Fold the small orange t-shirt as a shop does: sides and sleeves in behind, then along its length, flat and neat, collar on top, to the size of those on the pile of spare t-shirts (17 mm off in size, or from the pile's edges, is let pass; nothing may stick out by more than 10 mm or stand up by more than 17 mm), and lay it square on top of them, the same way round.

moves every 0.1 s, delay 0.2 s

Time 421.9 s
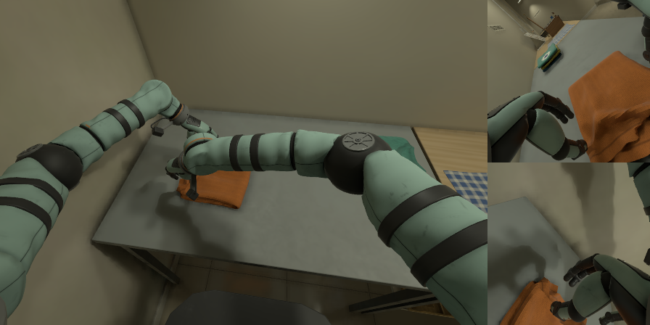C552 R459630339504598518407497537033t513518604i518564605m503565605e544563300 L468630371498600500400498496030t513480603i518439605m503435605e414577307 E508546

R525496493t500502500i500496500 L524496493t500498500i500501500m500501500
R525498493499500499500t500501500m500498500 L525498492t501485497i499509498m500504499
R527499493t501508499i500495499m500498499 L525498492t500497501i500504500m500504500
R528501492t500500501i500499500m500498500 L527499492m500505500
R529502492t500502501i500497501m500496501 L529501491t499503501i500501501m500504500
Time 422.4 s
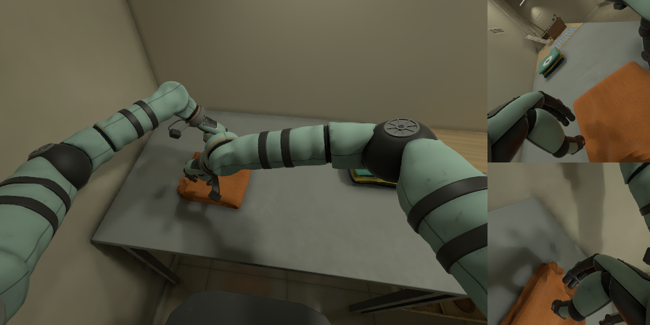C552 R472629336506599516407499537027t513520604i518559605m503560605e558560302 L481629367500600500400500496018t514473603i517444604m503440605e418578308 E508546

R528504492t499501501i500497501e524497499 L527504491t500498500m500501500
R526505492t500504500i500496500m500496500e521498498 L524505492t501486496i500508498m500504499
R520506494t500508498i500495499m500497499e516502498 L519506494t500499500i500501500m500501500
R514507496500500499500t501518494i500489496m500494497e511505498 L514506496t501490497i500507498m500504499e510502502
R508509497t500503500i500498500m500499500 L508509497t499506502i500498501m500501501e508503501
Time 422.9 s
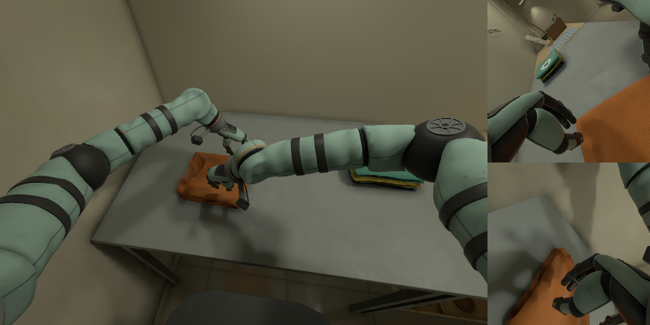C552 R486632332506599516407499537018t513525604i518554605m504555605e571560301 L494632364500600500400500496010t513469603i518449604m503445605e425581310 E508546

R504510498t501507498i500495499m500497499 L504510498t500496499i500502499m500502499
R502509498t499491503i500505502m500501502 L502508498t499506502i500496502m500500501
R501507498i500504501m500501501 L501506498i500498501
R501507499 L500507499
R501508499 L500508499
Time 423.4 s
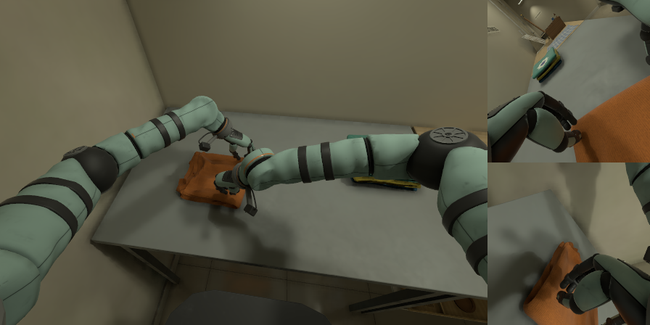C552 R488637331507599516407500537011t513529604i518551605m503553605e573564300 L497637363500600500400500496013t513472604i518447605m503446605e428582310 E508546

R501508499 L500508498
R500508499 L501508498t500501500
R500507498 L501506499
R500505498 L500505499
R501503499 L500503499
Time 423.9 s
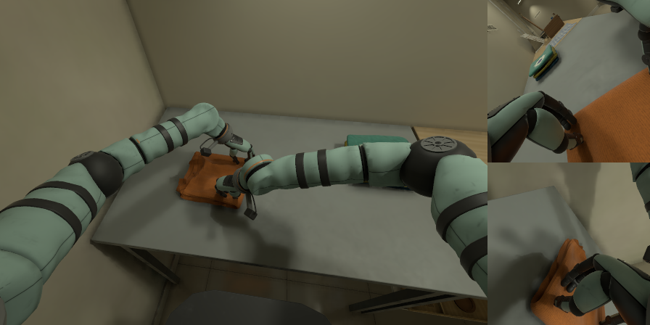C552 R488642332507598516407500537016t512525605i518553605m503554605e572568300 L497642363500600500400500496015t512475605i518447605m503446605e430585309 E508546

R501502499 L500501499
L501500498
R502499498 L502499498
R504499498 L504499498
R505499498 L505498498
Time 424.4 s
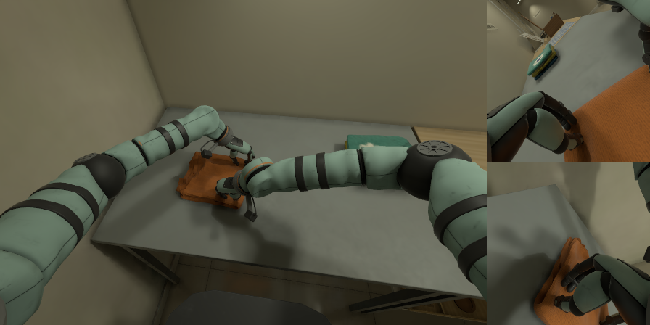C552 R489644332507598516407500537016t512525605i518553605m503554605e572569299 L497644363500600500400500496015t512475605i518447605m503446605e430586309 E508546

R506498498 L505498498
R507498498t501500500 L506498497
R507499497 L507498497
R507499497t501499500 L507498497
R507498498 L507498498
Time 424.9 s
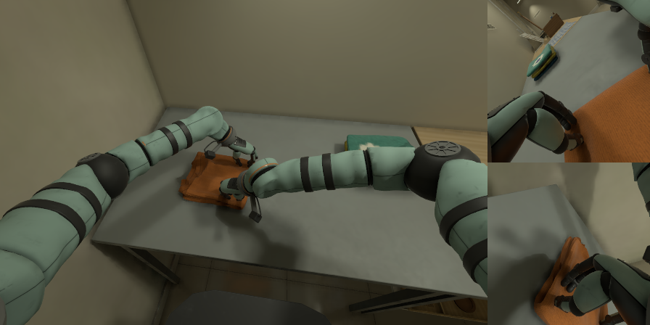C552 R492644331507598516407500537015t513526604i518553605m503554605e575569299 L500644363500600500400500496015t512475605i518447605m503446605e432586309 E508546

R507498498 L507498498
R506499497 L506498497
R505499497 L505498497
R504498498 L504498498
R503498499 L503498499
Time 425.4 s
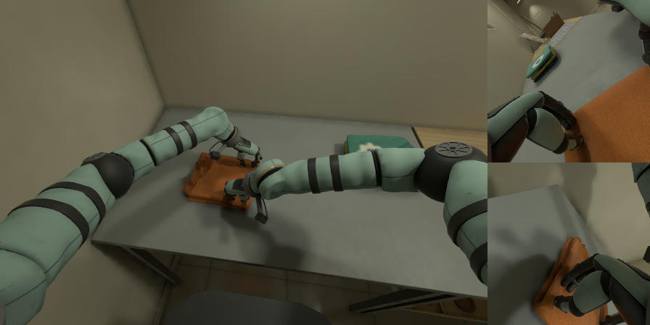C552 R495644330507598516407500537016t513525604i518553605m503554605e578569298 L503644362500600500400500496015t512475605i518447605m503446605e434586309 E508546

R502496499 L502495498
R502492498 L502492498
R502489498 L501489498
R502487499 L501487498
R501485499 L501485499
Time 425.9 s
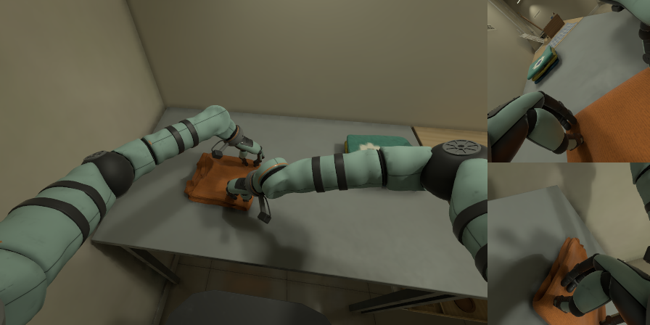C552 R496641330507598516407500537016t513525604i518553605m503554605e580567298 L504641362500600500400500496015t512475605i518447605m503446605e434585310 E508546

R501485499i500501500 L501484499t500501500i500499500m500499500
R501488498 L497487500
R502491497t500498500i500502500m500502500 L492490501500499500500t500502500i500497500m500498500
R503491497 L487488502
R504489496500501500500t500497500i500502500m500503500 L482486504500499500500t500502500m500498500
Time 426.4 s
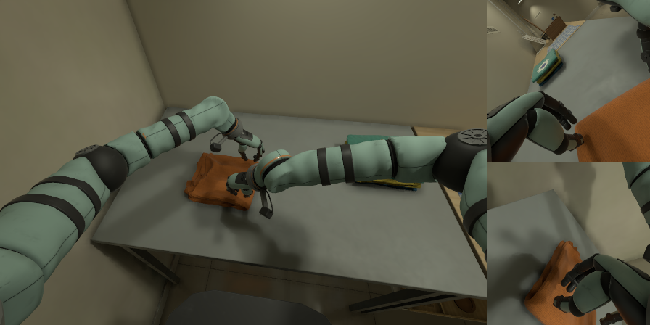C552 R497635330507598516407500537017t513524604i518554605m503554605e581562299 L503635362500600500400500495017t512476605i518446605m503445605e431582311 E508546

R506487495t500497500i500503500m500503500 L478484505t500503500i500497500m500497500
R508486495500501500500 L474483506500499500500i500498500
R509488495500502500500t500497500i500504500m500503500 L472486507500498500500t501504500i500496500m500496500
R509490494i500502500 L472490507t501502500i500498500m500498500
R510492494t500496500i500504500m500504500 L472494506499499500500t500505500i500496500m500496500e488493498
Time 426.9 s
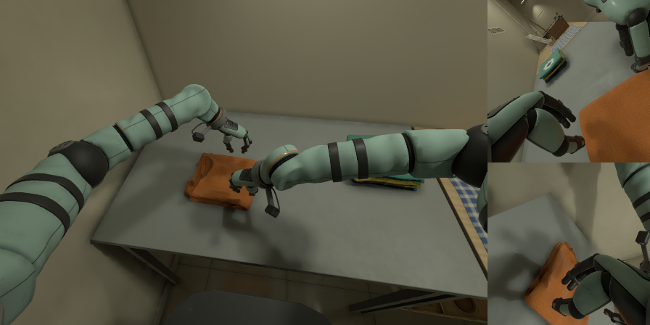C552 R501629328507598516408500539025t513521604i518558605m503558605e586558298 L490627366500600500400500493025t512479605i518442605m503442605e422578310 E508546

R511494494499501500500t500498500i500502500m500502500 L471496506t500502500i500498500m500498500
R511496494t500495500i500504500m500504500 L470498506500499500500t500505500i500495500m500495500
R512497494t500498500i500502500m500502500 L470499506500498500500t500502500i500498500m500498500
R513497494t500495500i500504500m500505500 L471499506t500505500i500496500m500496500
R513497494t500498500i500502500m500502500 L473498505500499501500t500502500i500499500m500499500
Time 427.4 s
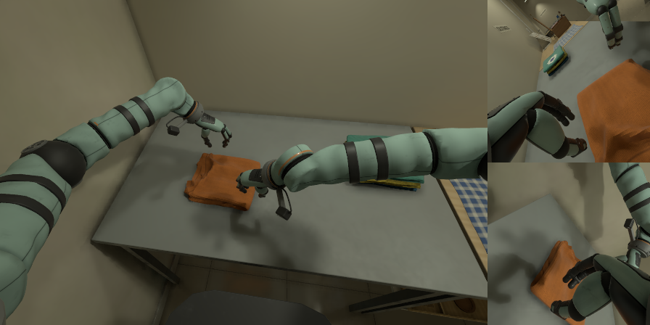C552 R506627325507599515408500540034t513516604i518563605m503563605e592556295 L474626370500600500400500491035t513484605i518437605m503437606e414576308 E508546

R511498494t500496500i500504500m500504500 L477498504t500504500i500497500m500497500
R509498495t500498500i500502500m500501500 L481498503500499500500t500502500
R507498497t500497500i500503500m500502500 L486499502t500502500i500497500m500497500
R505499497 L492499501
R503499498i500501500 L496498500t500501500
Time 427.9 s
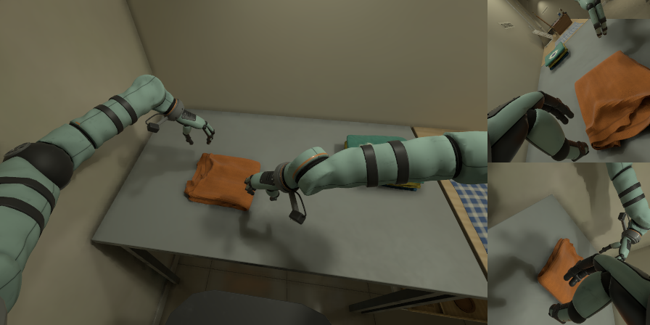C552 R512626323507599515408500540042t513512604i518567605m503566606e597555293 L462626373500600499401500489042t512488605i518433605m503433606e410576306 E508546

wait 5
R500499499
hold
hold
hold
Le505509499
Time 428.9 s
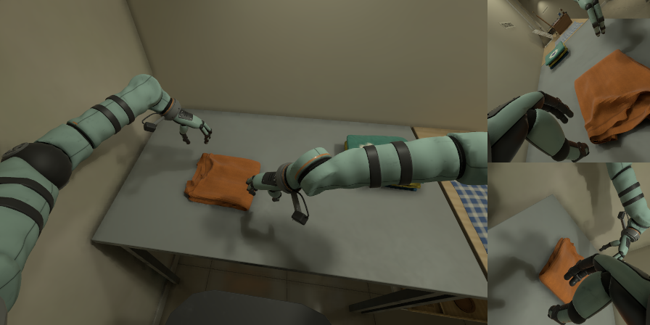C552 R512626323507599515408500540044t513511604i518568605m503567606e597555293 L461626373500600499401500489044t512489605i518432605m503432606e410575306 E508546

Le510518497
Le513522496
Le516521497
Le518520497
Le520519497
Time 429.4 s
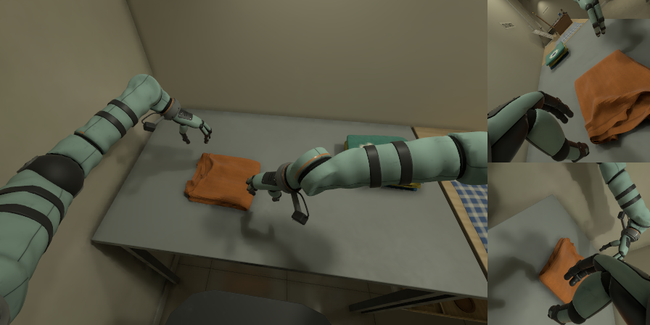C552 R512626323507599515408500540044t513511604i518568605m503567606e597555293 L461626373501600499401501489044t512489605i518432605m503432606e415584304 E508546

Le522517498
Le518511499
hold
hold
R498499501 L501498497501498501500t500501500
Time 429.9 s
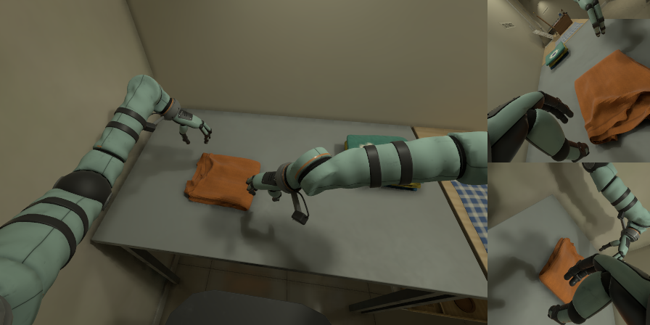C552 R512626323507599515408500540044t513511604i518568605m503567606e597555293 L461626373500600499401500489044t512489605i518432605m503432606e422592303 E508546

R496499504t500501500i500499500 L500498495501495500500t500502500i500498500m500498500
R494499507500499500500 L500499492500492500500
R491500509m500499500e488496507 L500500490500490500500t500502500i500498500
R490502511499499501500t500505500i500497500m500498500 L500500489500487500500t500503500i500498500m501498500
R489502512t500501500i500499500m500499500 L500501487500486500500i500498500
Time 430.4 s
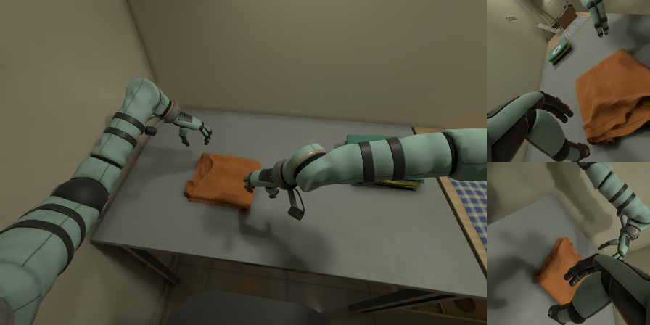C552 R510627326507599515408501539043t513512604i518567605m503567606e594554295 L461626370500600500402500478047t512490605i518431605m503430606e419596299 E508546

R489503513t500506500i500496500m500498500 L501502486500485500500t501503500i500497500m500497500
R489504513499499501500t500500499i500499500m500499500 L501503486500485500500
R489505512t500501500 L500503487500485500500t500504500i500497500m500496500
R490505511 L500504487500485500500t500503500e497513483
R491506511500499501500i500499500m500498500 L500504487500485500500t500504500i500496500m500496500e499514482
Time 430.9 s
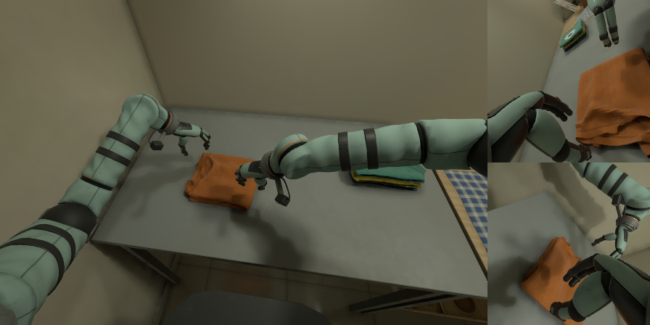C552 R503630334505599513407500538037t513515604i518564605m503565606e585554298 L461628364499600500413500451054t513494605i518427605m503427606e413603289 E508546

R491507510499499501500i500499500m500499500 L501504486500485500500i500497500
R491507509499499501500t500505499i500496499m500498499 L501505486500485500500t500503500i500497500
R491507509499499501500t500501500i500499500m500498500 L501506487500485500500t500503500i500498500m500498500
R492509509498499501500t500505500i500497500m500498500 L501507487500485500500t500502500
R493511509498499501500t500499500i500500501 L501508488500485500500t500502500i500498500m500498500
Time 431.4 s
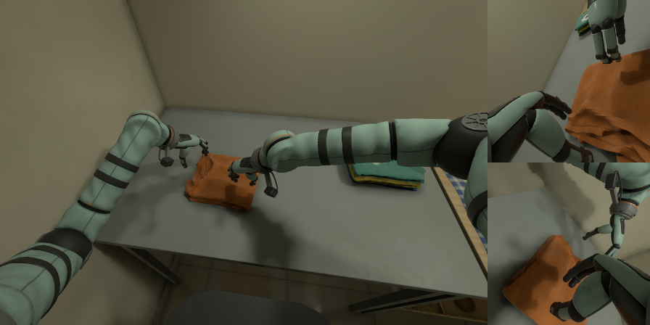C552 R498634340504599510407500536032t513517604i518562605m503563605e577557301 L461632357499600500431500428063t513498605i518423606m503423606e412610280 E508546

R493512508498499501500 L501509488500485500500
R493512506498499501500 L501509488501486500500
R495510505499499501500 L501507490500489500500m500499500
R497508504499499501500 L501506492500491500500
R498505502 L501504494500494501500
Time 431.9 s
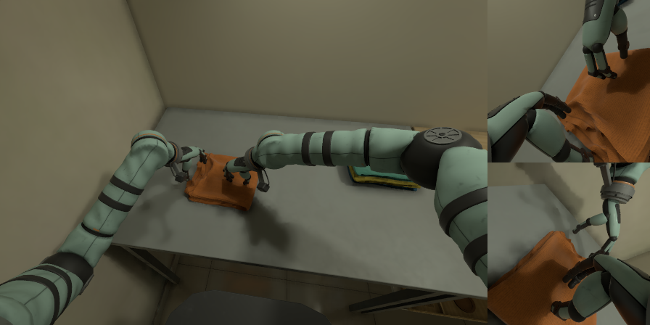C552 R494641345502600506406500534033t513517604i518562606m503562605e571565301 L461637351500600500452500412066t513500605i518421606m503421606e414616271 E508546

R499503500 L501502496500496501500
hold
R500499499
hold
hold
hold
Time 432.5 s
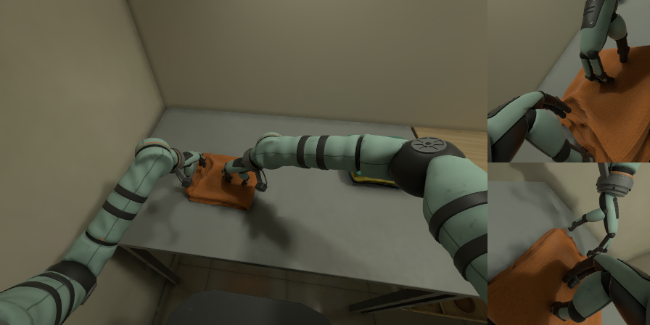C552 R493644346502600505406500534033t513516604i518562606m503562605e569568300 L461639350499600500458500409067t513500605i518421606m503421606e415617269 E508546

R501499499 L501500499
R501500499499500500500 L501502499
R501501499 L501504498
R501501499499500501500 L500506498500500499500
R501502498499500501500 L500507499
R501503498499500500500 L501508499
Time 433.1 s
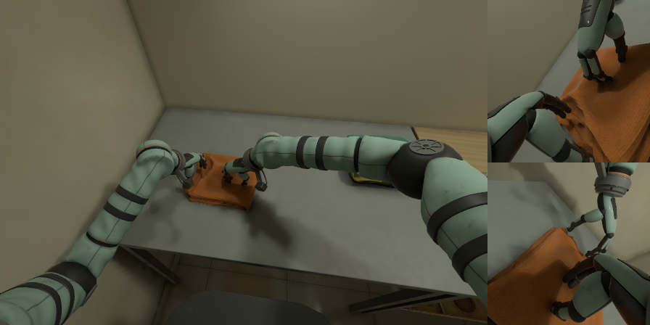C552 R493645346501600504406500533033t513517604i518562606m503562605e569569300 L461641350500600500458500409067t513500605i518421606m503421606e415618268 E508546

R500502499499500500500 L501507499
R501502499499500500500t500501500i500500499 L501505499
Rt500501501 L501503499
L501502499
R500502499
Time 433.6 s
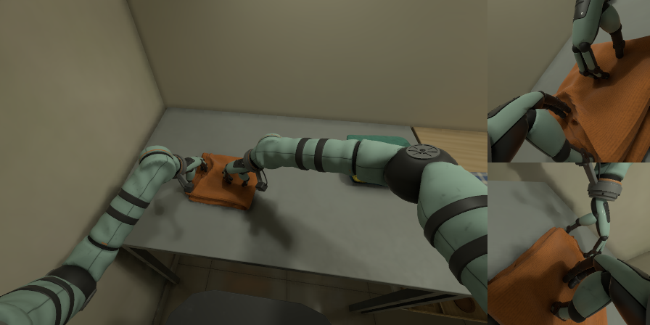C552 R493646346501600502406500534032t513517604i518562605m503562605e568571300 L462646350500600500458500409067t513500605i518421606m503421606e416619267 E508546

hold
R501501498
Ri500500501
hold
Rt500501499
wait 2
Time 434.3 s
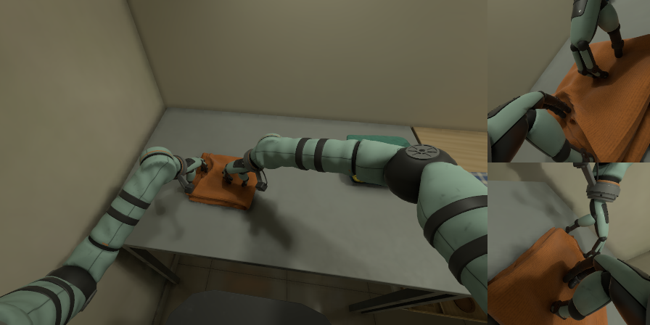C551 R493646346501600502406500534032t513517604i518562606m503562605e568571300 L462646350500600500458500409067t513501605i518421606m503421606e416619267 E508546

Lt500501500
hold
R501501499499500500500 L500499500
hold
R501502498500500500500
Lt500499500
hold
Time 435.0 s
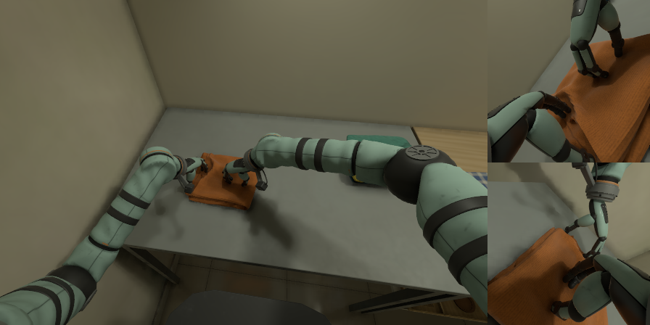C552 R493646346501600501406500534032t513517604i518561606m503562605e568571300 L462646350500600500458500409068t513502605i518421606m503421606e416619267 E508546

hold
Rt501500501 L500499500
L499499500500499500500
L498499500
L497500500499498500500
Ri500500499 L496500500
L495499500500498500500
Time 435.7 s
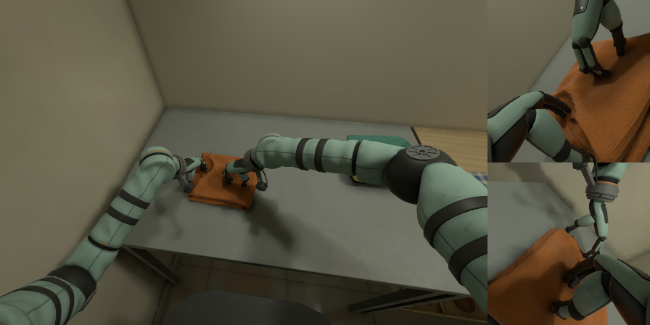C551 R493646346500600501406500534032t513517605i518562606m503562605e568571300 L461646350500600500460500408067t513501605i518421606m503421606e415619267 E508546

L495499500
L495499500500498500500
L495499500500498500500
Ri500500501 L495499500500498500500
Rt500500499 L495499500
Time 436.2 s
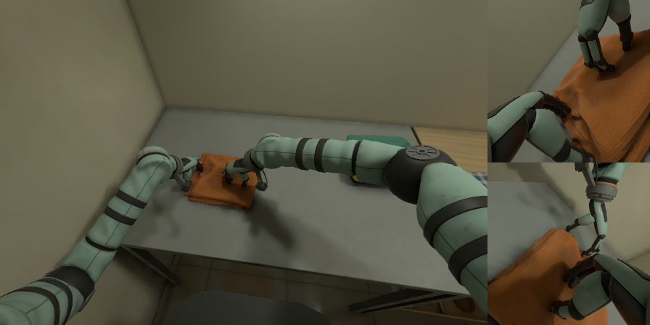C552 R493646346501600501406500534032t513517605i518562605m503562605e568571300 L458646351500600499463500407067t513501605i518421606m503421606e415618266 E508546

L495498500501499500500
Rm501501500 L496498500501498500500
L497499500
hold
L499498499
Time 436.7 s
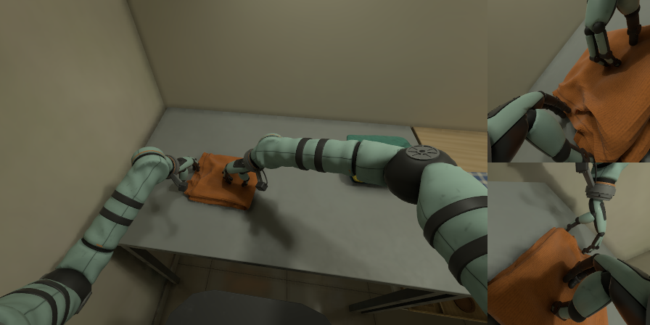C552 R493646346501600501406500534032t513517604i518562605m504562605e568571300 L455647351501600500466500406067t513501605i518421606m503421606e414618266 E508546

hold
hold
Rt501500501m499500501
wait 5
L501497500
L501495500
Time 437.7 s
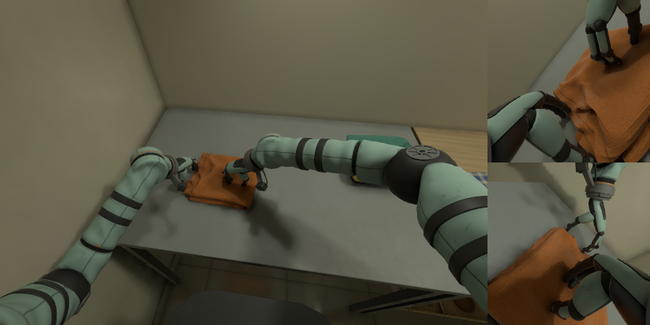C552 R493646346501600501406500534032t513517605i518562605m503562606e568571300 L455646351501600500466500406067t513501605i518421606m503421606e413618265 E508546

Ri501499500 L501493499t500493501i500504501m500502500
Rm500500499 L500492499501501500500t500485501i500509501m500505500
L500492499501502501500t501475499i499515500m500508499
L501493499501502501500t500503499i500497499m500501500
L505493499500502500500t500505499i500497499m500501500
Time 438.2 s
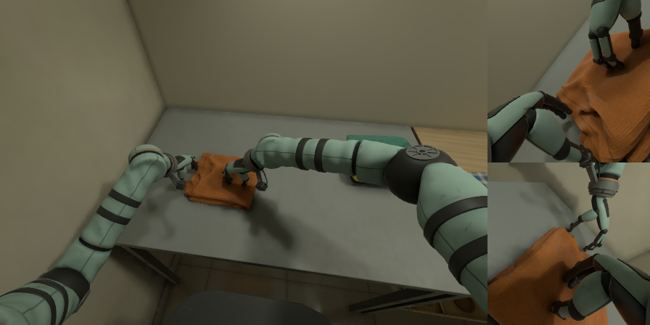C552 R493646346501600501406500534032t513517605i518561605m503561605e568571300 L455644351500600501464501407048t513488606i518429606m503425605e413618266 E508546

L508493498500503500500t499508499i500498499m500503500e505501503
Rm500500501 L509495498500503500500t500506500i500499500m500500499
Rt500500499 L509498498500502500500t500504500m500499500
Ri499500500 L508502498500502500500
L506505499
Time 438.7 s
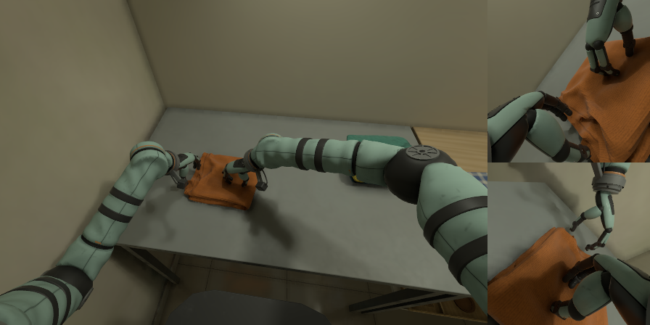C552 R493646346501600501406500534032t513517605i518561605m503562605e568571300 L458642350500600501460501408055t513495605i518426606m503426605e414618267 E508546

L504506499
L502506499
L501505499
Rt501500501 L500504499
Rm500501500 L500502499
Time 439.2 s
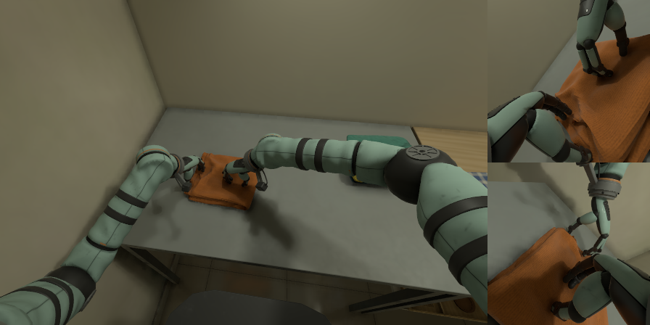C552 R493646346500600501406500534032t512517604i517561605m503561605e568571300 L460645350500600501459501409058t513496605i518425606m503425605e415619266 E508546

Ri501500500 L501501499
hold
hold
L500499500
hold
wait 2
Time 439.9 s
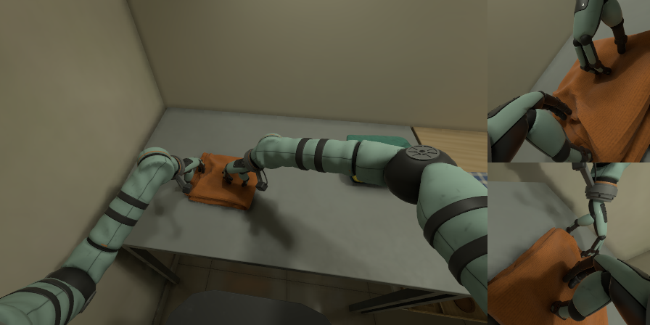C551 R493646346501600501406500534032t513517605i518562605m503562605e568571300 L460647350500600501459501409058t513496605i518425606m503425605e415619266 E508546

L501500499
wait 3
Ri499500500 L500500499
hold
hold
Rm500499500
hold
Lt499500499
Ri501500501
Lt499502500i500498500m500498500
Rm500500501 L500500499t500503500
L500500498t500504500i500497499m500498500
L499500498t500504500m500498500
Rm500500499 L499500497501499500500t500505500i500498500m500498500
L499500497t500506500i500497500m500497500
Ri500501499 L499500497500499500500t500504500i500499500m500498500
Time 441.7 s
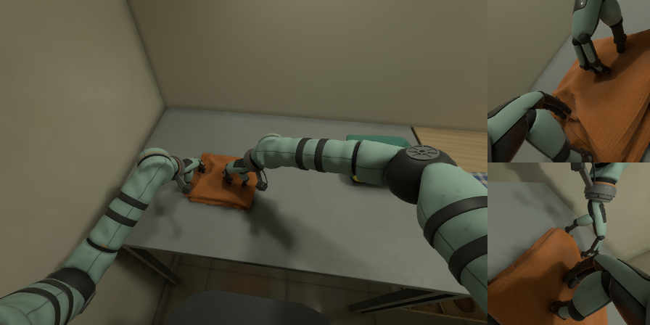C551 R493646346500600501406500534032t513517605i518561606m503561606e568571300 L460647350500600501459501409063t513499604i518423605m503423605e415619265 E508546

L499499498t500506500i500497500m500496500
L499499498
L499499498501499500500t500507499i500496500m500496500
L500499497i500497500m500497500
L500500497500499500500t500505499i500497500m500496500
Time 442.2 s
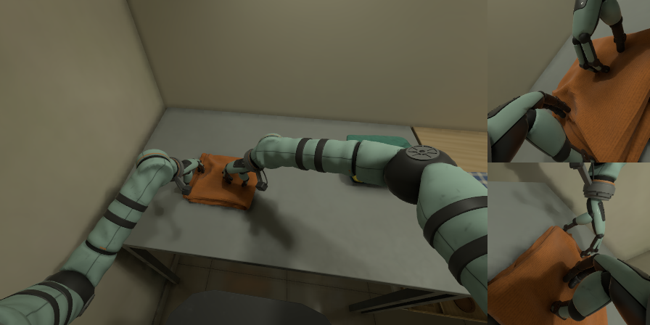C552 R493646346501600501406500534032t513517605i518562605m503562605e568571300 L459647349500600501461501408074t513505604i518419605m503419605e415619264 E508546

Rm500500501 Lt500504499i500497500
L499499498t500504499i500497500m500497500
Ri500500501 L499499497500499500500m500496500
Rt500500499 L500500497t501503499i500498500m500495500
L500500498t501500500m500496500
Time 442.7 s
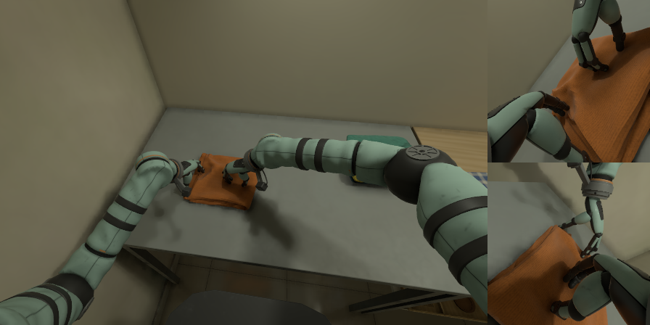C552 R493646346501600501406500534032t513517605i518562605m503562605e568571300 L458647348500600501462501407080t512511603i518413605m503414605e415620263 E508546

Lt500498501m500497500
hold
L500499500500499500500
Rt501500501
L501499499500500500500t500499500
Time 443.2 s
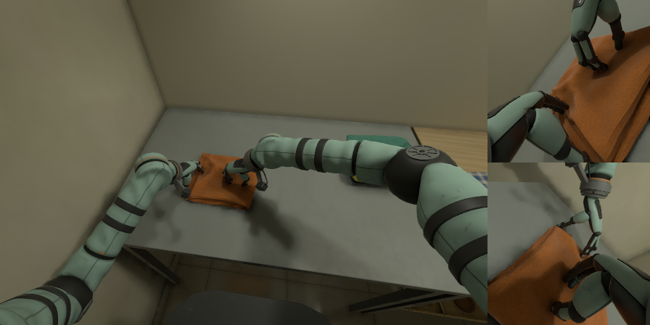C551 R493646346500600501406500534032t512517604i518562606m503562606e568571300 L458647348500600501463501407080t513511603i518412604m504410605e415620263 E508546

hold
hold
Rm500500499 L500499500t500499500m500500499
Ri500500499 L499500500
L498500500t500499501m500501500
L497499500500499500500
